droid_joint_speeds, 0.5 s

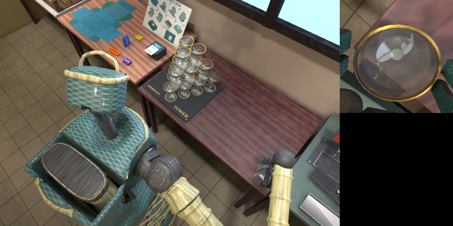R joints 131 111 51 124 80 97 -91, 431 -605 98, 0 1 -100, 95 32 0, 112. Torso joints 568. Base. Camera -116 -419 1279, 42 33 -85, 57 -82 -3

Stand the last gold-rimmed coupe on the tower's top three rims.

[0.00, -0.01, 0.00, 0.00, 0.00, 0.00, 0.00, 0.34, 0.000, 0.000, 0.000, 0.000]
